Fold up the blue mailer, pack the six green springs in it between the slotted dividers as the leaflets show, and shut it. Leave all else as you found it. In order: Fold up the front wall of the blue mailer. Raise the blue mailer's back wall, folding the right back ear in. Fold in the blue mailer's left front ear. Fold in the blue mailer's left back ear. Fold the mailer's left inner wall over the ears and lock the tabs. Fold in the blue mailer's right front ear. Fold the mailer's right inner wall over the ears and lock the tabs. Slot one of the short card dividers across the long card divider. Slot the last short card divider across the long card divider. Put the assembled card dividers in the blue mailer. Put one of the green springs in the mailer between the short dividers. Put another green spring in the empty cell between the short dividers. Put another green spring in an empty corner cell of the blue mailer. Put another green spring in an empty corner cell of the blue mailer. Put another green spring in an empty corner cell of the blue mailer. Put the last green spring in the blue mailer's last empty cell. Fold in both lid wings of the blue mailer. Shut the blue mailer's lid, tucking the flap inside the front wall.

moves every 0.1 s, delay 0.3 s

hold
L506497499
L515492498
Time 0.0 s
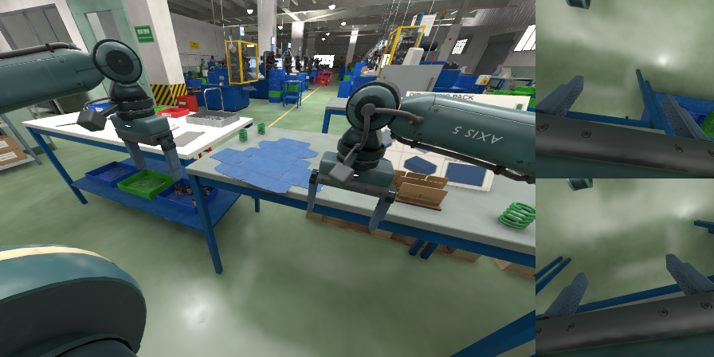C532 R537569316501600500409501542110e595524270 L437555341501600500409501542110e384517289 E525533

L517491498
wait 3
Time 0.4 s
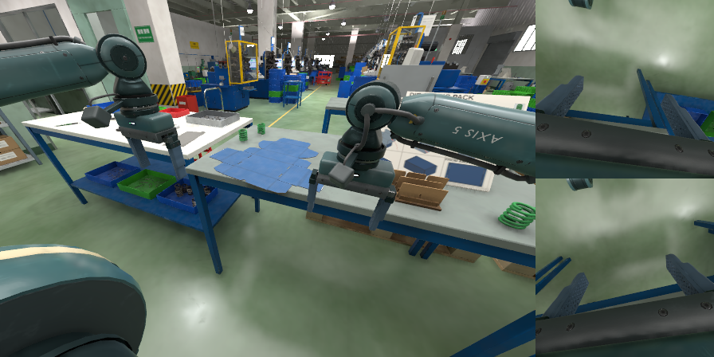C532 R537569316501600500409501542110e595524270 L441553340501600500409500542110e386514289 E525533

hold
hold
B503503501
B508507502
B513512502
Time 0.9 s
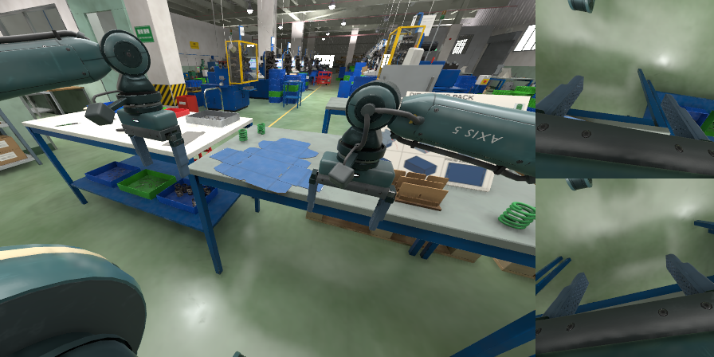C532 R537569316501600500409501542110e595524270 L442552340501600500409501542110e387511289 E525533

B518517503
L500500501 B523521504
B528526506
B532529506
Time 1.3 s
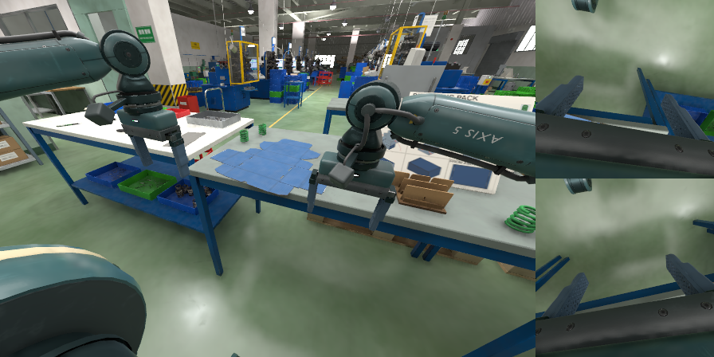C532 R537569316501600500409501542110e595524270 L442552340501600500409501542110e387511289 E525533

B535532506
B537534507
B539536508
B541538508
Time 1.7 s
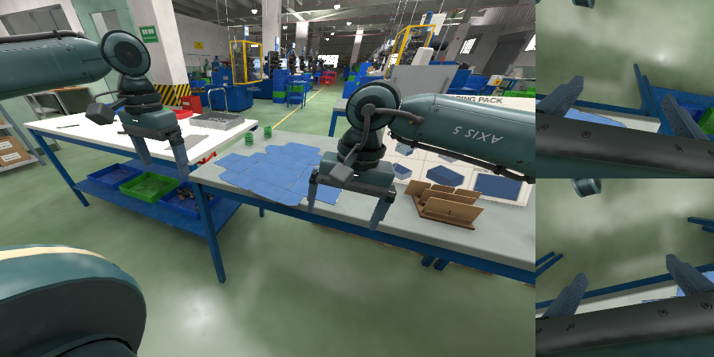C532 R537569316501600500409501542110e595524270 L442552340501600500409501542110e387511289 E525533

B542539508
B542539508
B541538508
B540537508
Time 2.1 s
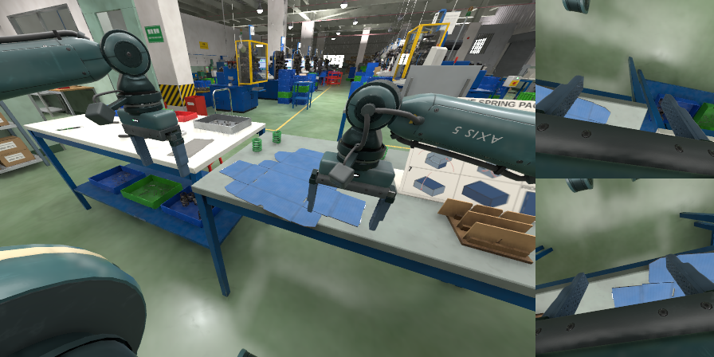C532 R537569316501600500409501542110e595524270 L442552340501600500409501542110e388511289 E525533

B537535507
B535532507
B531529506
B528526505
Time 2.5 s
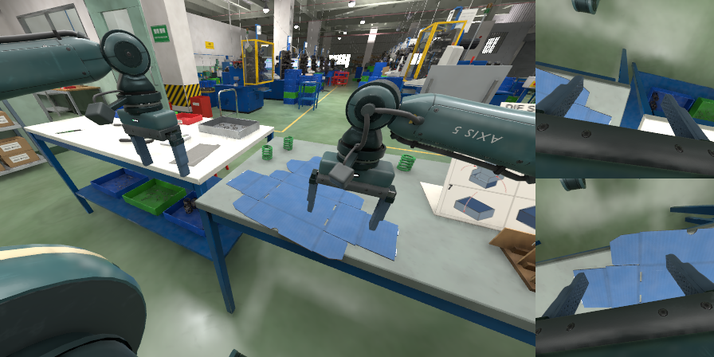C532 R537569316501600500409501542110e595524270 L442552340501600500409501542110e388511289 E525533

B524522504
B520518504
B514513503
B509508502
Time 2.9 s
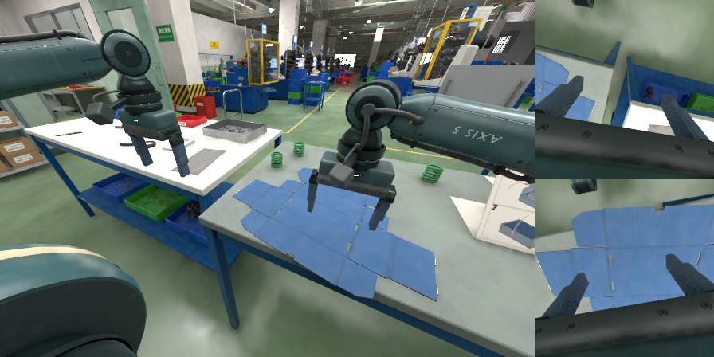C532 R537569316501600500409501542110e595524270 L442552340501600500409501542110e388511289 E525533

hold
hold
hold
hold
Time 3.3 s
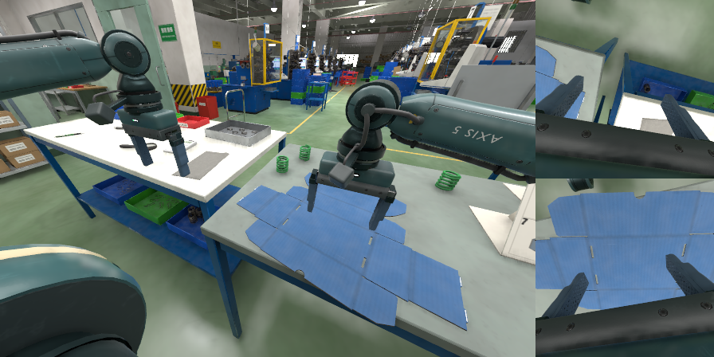C532 R537569316501600500409501542110e595524270 L442552340501600500409501542110e388511289 E525533

hold
hold
E499500
E484505
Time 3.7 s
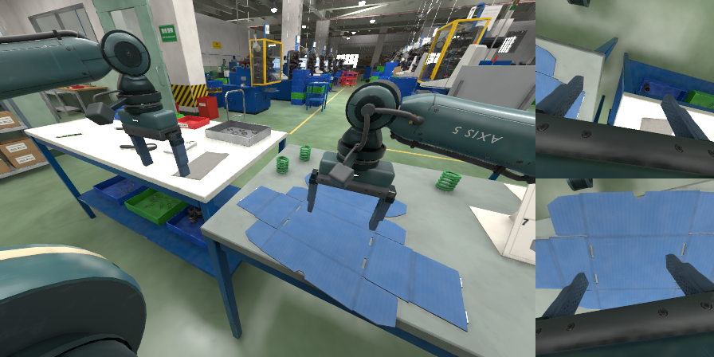C532 R537569316501600500409501542110e595524270 L442552340501600500409501542110e388511289 E525533

E456513
E428522
E412527
E420525
E446517
hold
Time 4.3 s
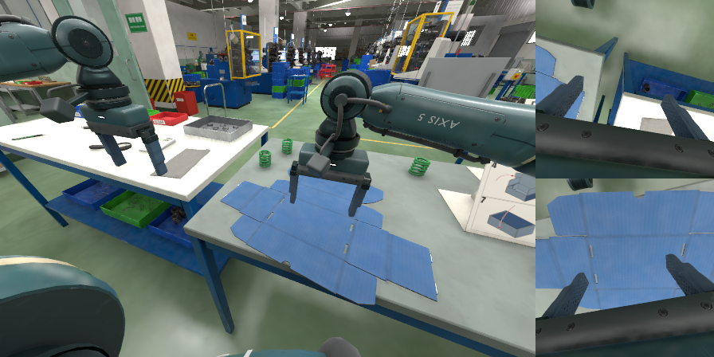C535 R524568321501600500404501529110e588523283 L426551331501600500404501529110e380510273 E517535

hold
hold
hold
hold
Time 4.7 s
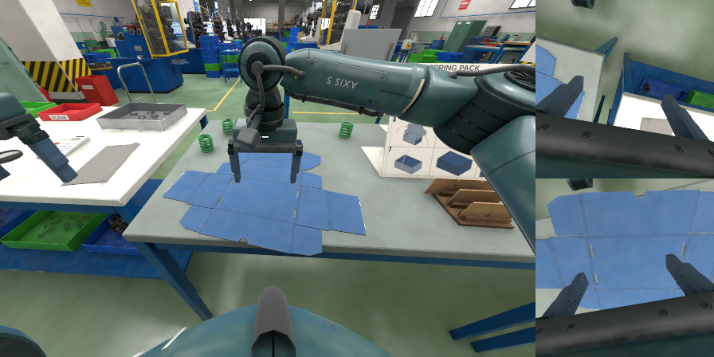C540 R497566325501600500400501502110e570521306 L401549308501600500400501502110e372508240 E501540

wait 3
L498501499500499499500
L496503498500497498500
L494505498501496498500
L493506497501495497500e496510493
L492507496500495496500e495511492
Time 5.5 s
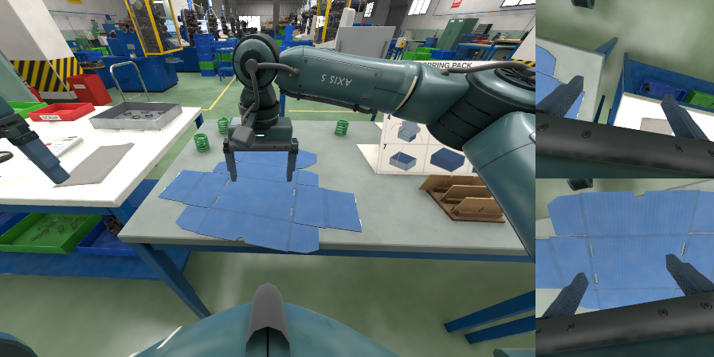C540 R496566325501600500400501501110e569521307 L400549307501600500400501500110e372509238 E500540

L492509496500494495500e494515493
L493513497500493494500e493520494
L495515498500493494500e493524495
L498516499500494494500e493526498
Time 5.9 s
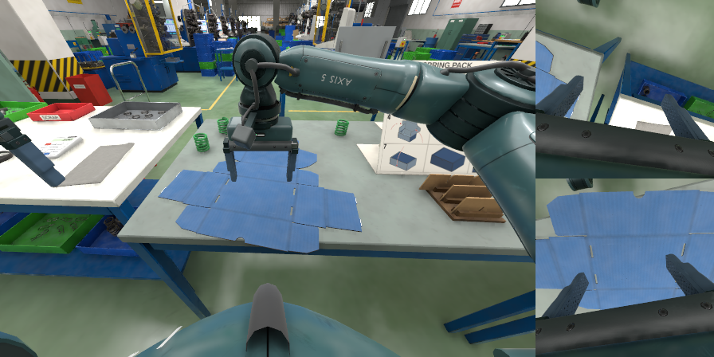C540 R496566325501600500400501501110e569521307 L397552306506600501400506494110e370513236 E500540

L501518500500495493500e494527500
L504519503499495492500e495528505
L508519506498496492500e496529510
L513519508498498493500e496529513
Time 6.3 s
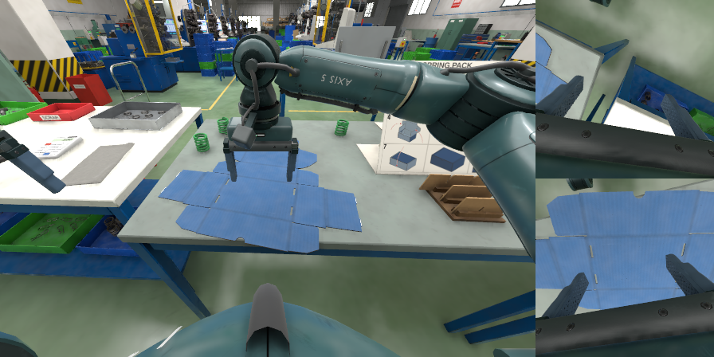C540 R496566325501600500400501501110e569521307 L395557305515599503402515484110e366523234 E500540

L519519510499500493500e499530517
Re499500500 L523516513499501494500e501527522
L527514515498503496500e502524528
L530510517499505497500e505518532
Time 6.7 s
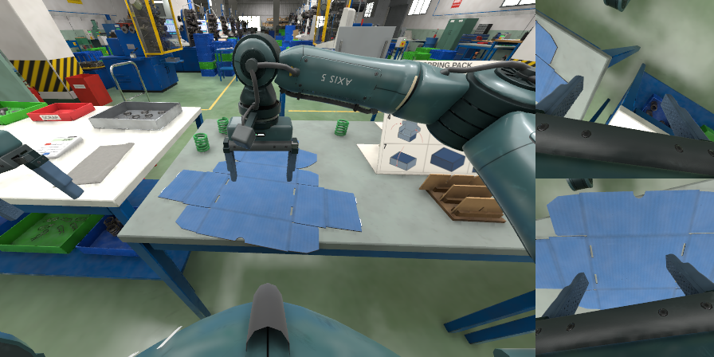C540 R496566325501600500400501501110e569521307 L398565307526597501406526478110e365535237 E500540

L532508516499507498500e507514533
L533504516500509499500e509507535
L533500516501511501500e510502534
L532498516501512503500e511496534
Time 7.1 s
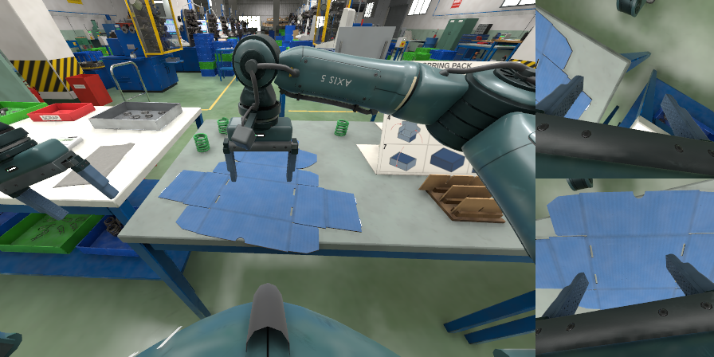C540 R496566325501600500400501501110e569522307 L409572313533595498407532481110e366546248 E500540

L531496514502512504500e513491534
L528494513502512505500e513487531
L525493511502512506500e514485529
Re500499500 L522492510503512507500e514483525
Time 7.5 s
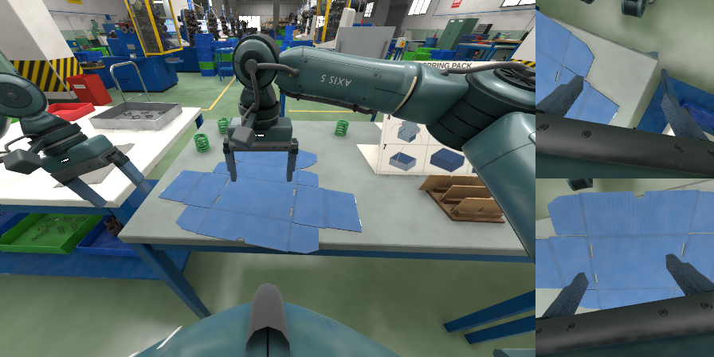C540 R496566325501600500400501501110e569522307 L423573319531595493405530496110e370547263 E500540

Re499499500 L519492509503511507500e513481522
L516491508503509508500e513478518
L512491507503508508500e512480515
L510491506503507508500e512480513
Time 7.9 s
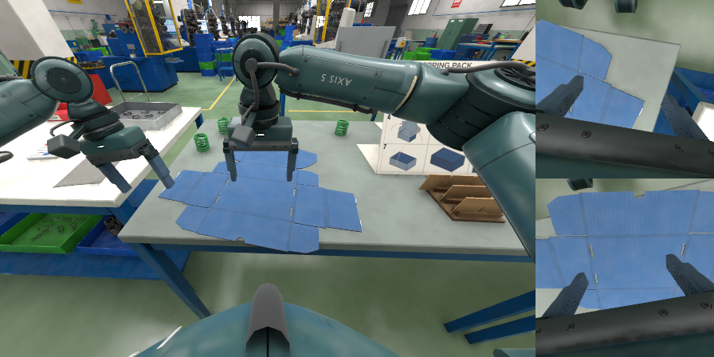C540 R496566325501600500400501501110e569521307 L434570324521597492403522514110e376541275 E500540

L508493505502505507500e510483510
L506494504502504506500e508486507
L504495503502503505500e507487505
L502496503502503504500e505489503
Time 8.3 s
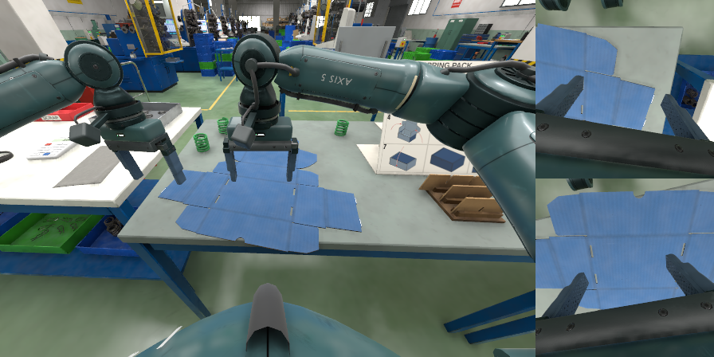C540 R496566325501600500400501501110e569521307 L440566327508599494404509527110e382532282 E500540

L502497502501502503500
hold
hold
hold
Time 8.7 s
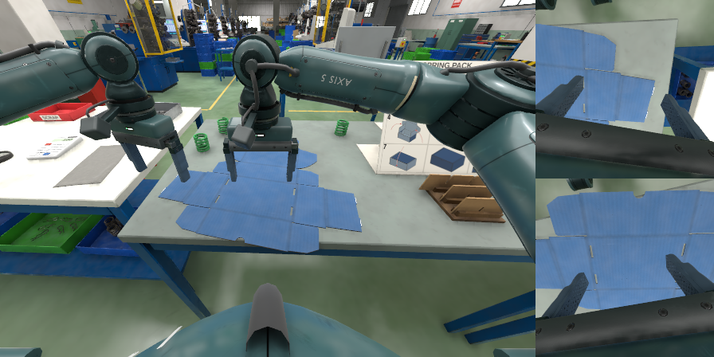C540 R496566325501600500400501501110e569521307 L442564329500600497405501532110e385527285 E500540

R500502498500509500460 L496505509500504500490
R499506497501521501500 L494512518499508500500
R499510495501534501500 L499518527498511500500
R499511493501543501500 L510519530499512501500
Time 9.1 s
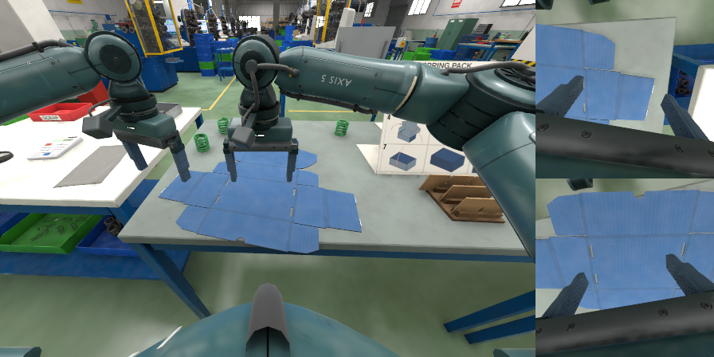C540 R496566325501600500400501501110e569521307 L442564329499600497405500532110e386526285 E500540

R499512493501547501500 L529516526500511501500
R499513493501548502500 L546512519500508501500e535500528
R500513492501549502500 L556509515500506500500e542497529
R500513492501549501500 L557508514500505500500e544499526
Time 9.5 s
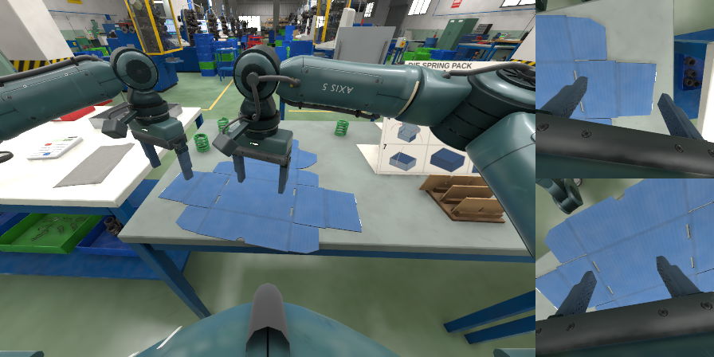C540 R496569322500600502410499545081e570521307 L442570339498600495411500546100e390529291 E500540

R499512493501549501500 L557508514500506500500e548500524
R499512493502547501500 L555508513500506500500
R500510494501538501500 L543506510500504500500
R499507495501527501500 L530505507500503500500
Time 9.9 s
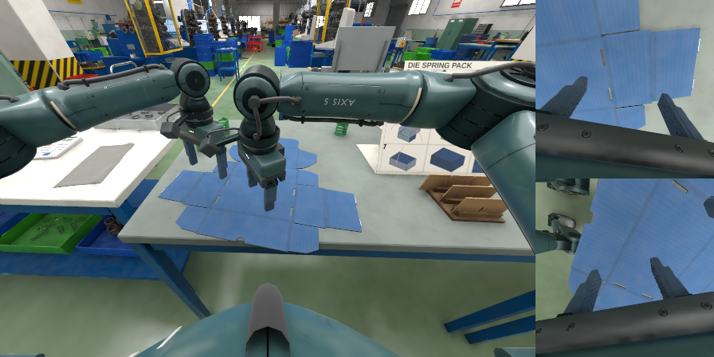C540 R496575319500600504461496592070e571521307 L463574346497600495416500554100e407529302 E500540

R499504498500515501500 L515503504
hold
hold
hold
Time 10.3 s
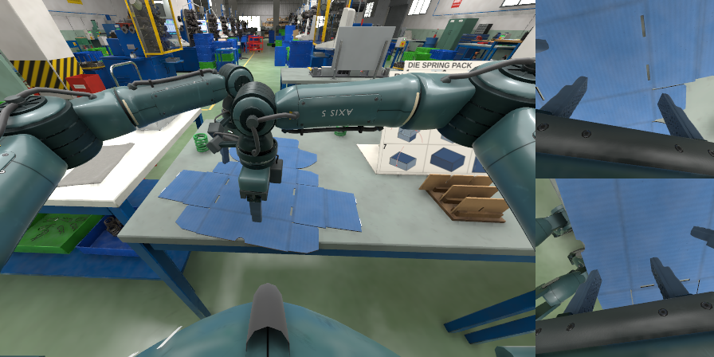C540 R495579317501600506517494598070e570519306 L482577350496600494420500560100e425530309 E500540

L501509500
L502519500
L502528500
L502530501
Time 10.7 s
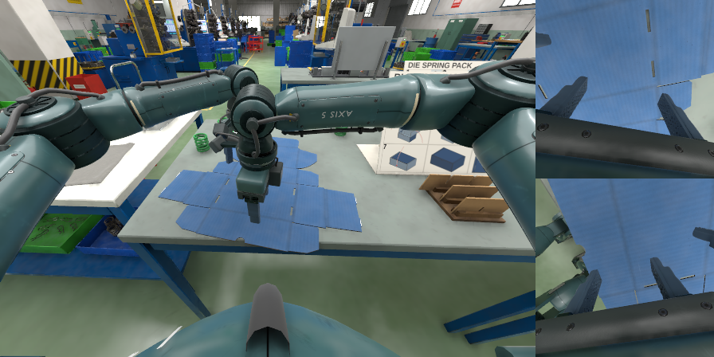C540 R495580317501600506521494598070e570519306 L484577351496600494420500560100e426530309 E500540

L502525500e499510500
L501517502e502504501
L503511510
L506510520
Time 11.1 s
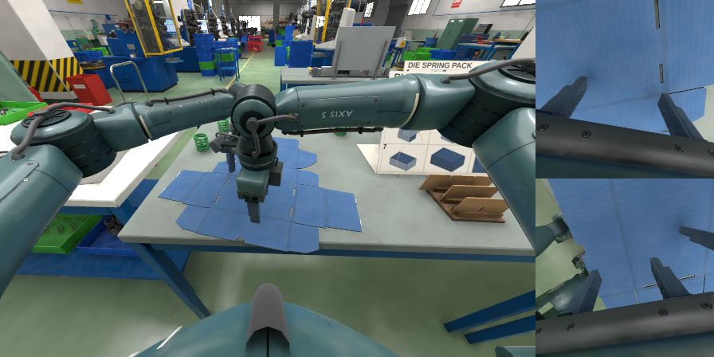C540 R495579317501600506521494598070e570519306 L485588351496600494420500560100e426535310 E500540

R500501501500500500500 L508510527
L508510529501500501500
R500500501 L507510528
L507510526
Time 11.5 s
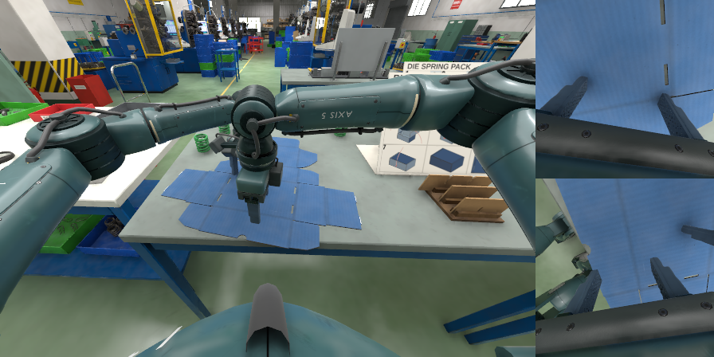C540 R495580317501600506521494598070e570520307 L486590355497600494421501561100e430536311 E500540

L505510518
hold
hold
L499510503
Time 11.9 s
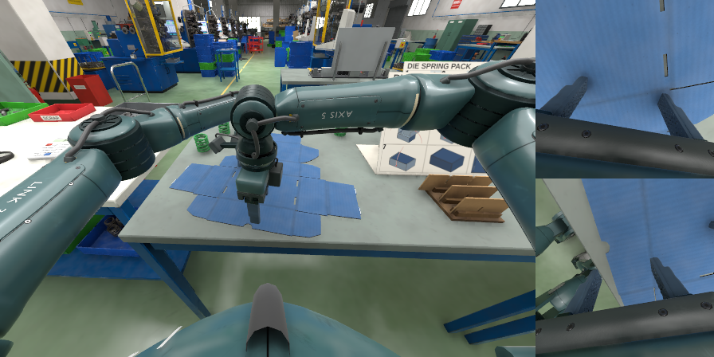C540 R495579317501600506521494598070e570520307 L490590365497600494421501561100e442537312 E500540

R500502502 L499508502
R501508503 L498502498
R502516505 L498496493
R502522505 L498498490
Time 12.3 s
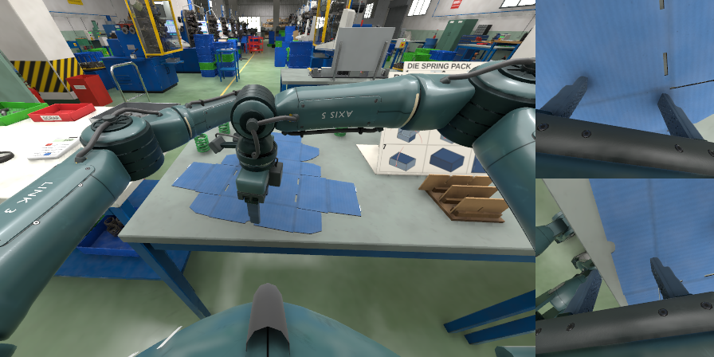C540 R495579317501600506521494598070e570520307 L490590367497600494421501561100e445537312 E500540

R502524504500501500500 L498503491
R501521503 L498510494
R500514502 L499513497
R500508501 L499513498
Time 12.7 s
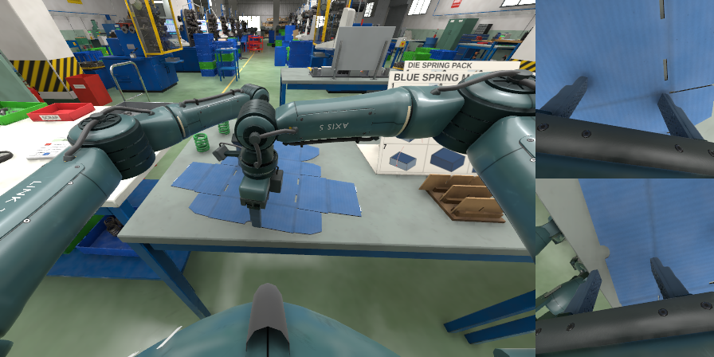C540 R496586318501600506521494598070e570522307 L490589363496600495421500561100e441536312 E500540

L499513498499501502500
hold
hold
R501502505 L499515498
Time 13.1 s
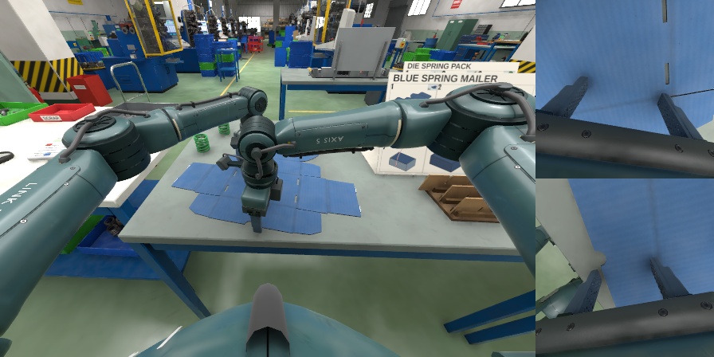C540 R496591319501600506522494597070e570526308 L490590363498600496420501560099e438537312 E500540

R502503509 L499516498
R502502512e501497499
R503502513
R502501510
R502498510504501499500
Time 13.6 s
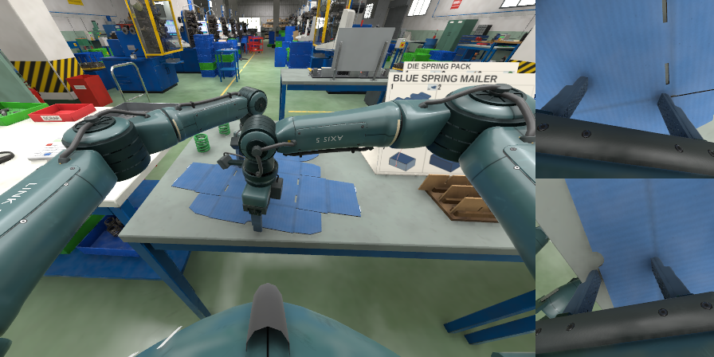C540 R496592320501600505522495598071e570526309 L490590363499600496420501560099e438537312 E500540

R502490509511501498500
R502482510517501497500
R501477511519501496506
R502476513519501496500
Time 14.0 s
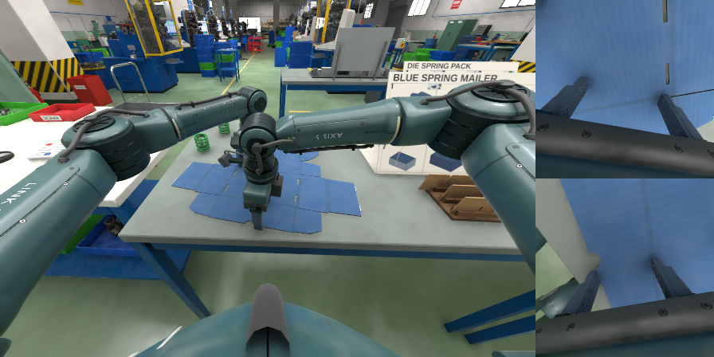C540 R497591321502600506521494597074e570525309 L490590364499600496420501560099e438537312 E500540

R502478515516501497500
R502482514511501498500
R500488505507501499500
R498495494
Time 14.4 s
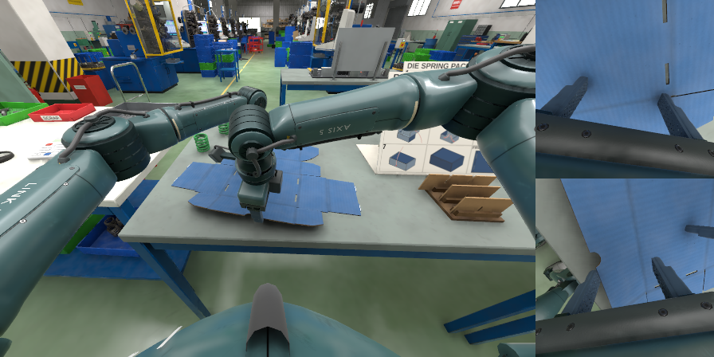C540 R497582322507596529520470593073e568516307 L490590364499600496420501560099e438537312 E500540

R497509486
R496521485
R497526492
R499521499501500500500
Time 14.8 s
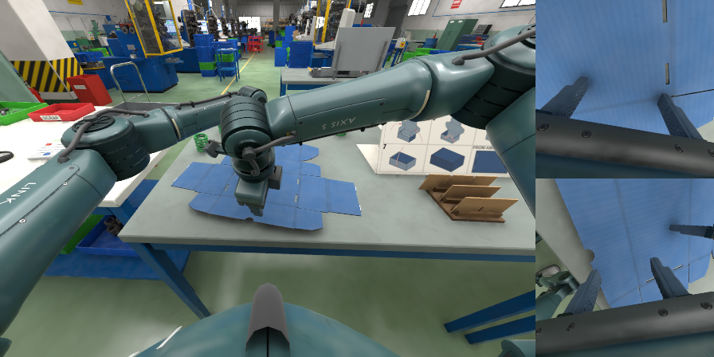C540 R497578321508593536521463591070e567512305 L490590363499600496420501560099e438537312 E500540

R502512507502500499500
R503502512504500499500
R503491514506500499500
R503483513507500498500
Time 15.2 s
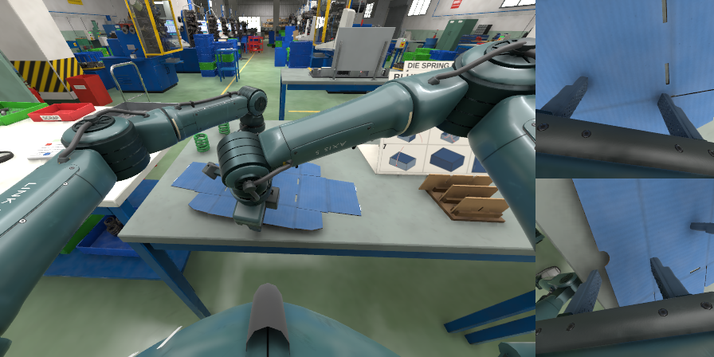C540 R496587318508592537520462590070e564515306 L490590363499600496420501560099e438537312 E500540

R503479516506500498500
R504480519504500499500
R507482523503498499500
R510485525501495497500
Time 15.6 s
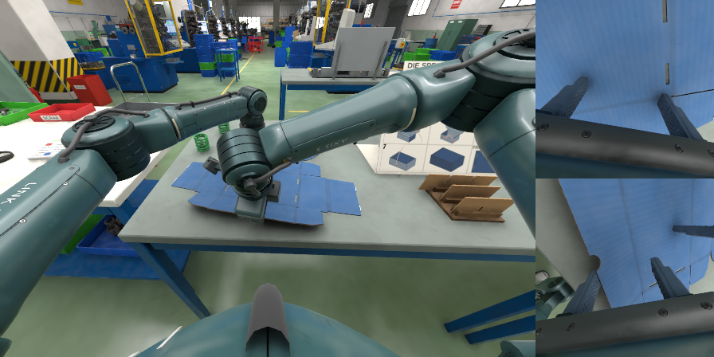C540 R497582322510589545519454587071e564513306 L490590363499600496420501560099e438537312 E500540

R513489529501491494500
R517492533501487492500
R522499533500485491500e518498496
R527508530499485491500e521503497
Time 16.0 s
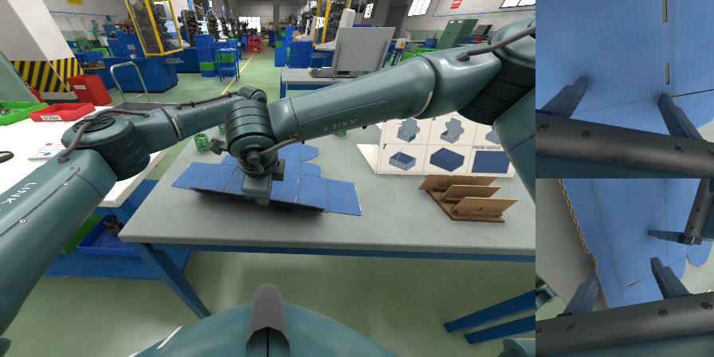C540 R500575331510588547513452587071e567510304 L490590363499600496420501560099e438537312 E500540

R528514527498486492500
R526519526497487493500
R520521524498488493500
R515522520499491494500 L498517498
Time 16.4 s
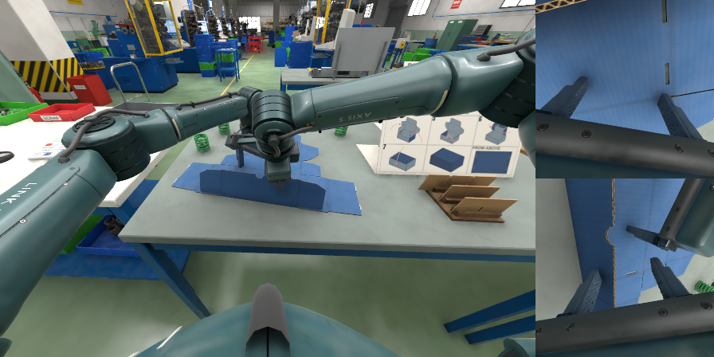C540 R509576342511587548489453587070e574511303 L490590363499600496420501560099e438537312 E500540

R511520515500495496500
R510517512500498497500
hold
hold
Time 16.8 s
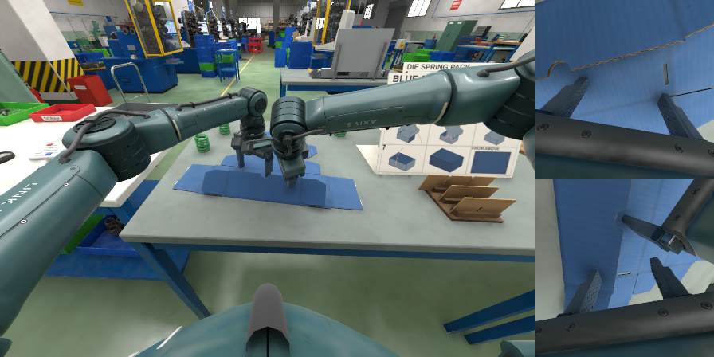C540 R514580349509588546473457586070e580515304 L490590364499600497420501560100e439538313 E500540

hold
hold
R506504505500493497500
R503495500497486495500
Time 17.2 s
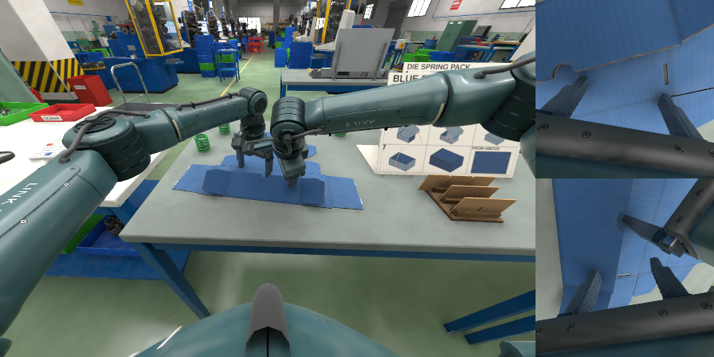C540 R514581350509589545472459587069e579515304 L490590364499600497419501559100e439538313 E500540

R497486490495484495500
R491481479493487496500
R493479474492488497500
R499480474491487497500 L498515498
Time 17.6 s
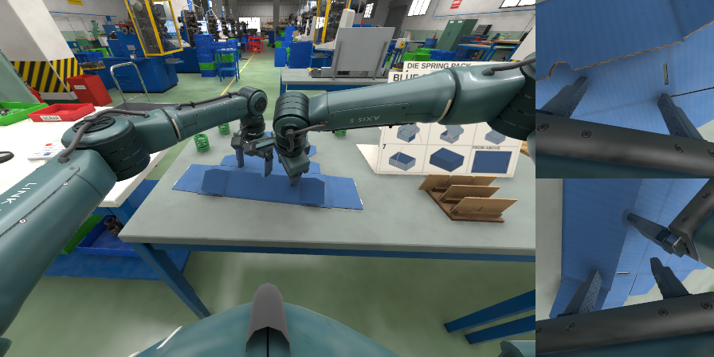C540 R514579348507590543461463584070e580515303 L490590363499600496419501559100e438537312 E500540

R510480480491485496500 L498507498
R517482487491484496500 L498498498499501503500e501494499
R520487498492483497500 L498494496500496502500e497491499
R519493510493482499500 L499492495502491500500
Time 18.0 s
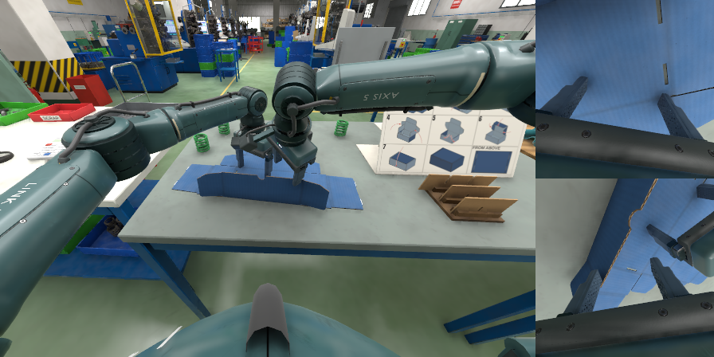C540 R512570337505594533444475579070e582510300 L490590363499600496419501559100e438537312 E500540

R518501522493482499500 L500495494504488499500
R516507530494482500500e505512503 L500498494505485498500
R515509533494482500500e501513505 L499499493505484498500
R516510534494482500500e497514507 L499499493505484498500
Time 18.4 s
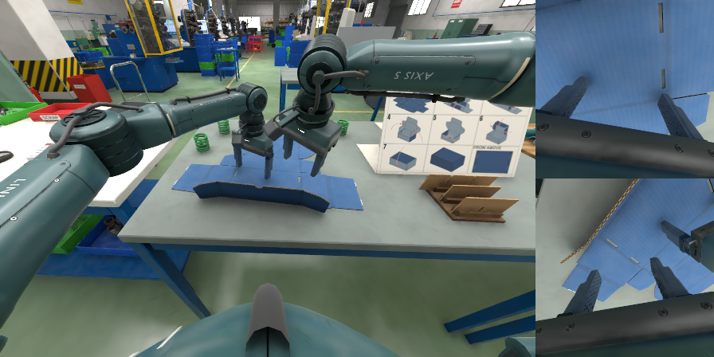C540 R521565338501597522425486565070e589511297 L489588361498600497415500552100e437535311 E500540

R516510534495482500500 L500501494505485498500
R516509533495482501500 L500502494504485498500
R516509533495482501500 L500505495503488498500
R516511532495483500500 L500509496502492498500
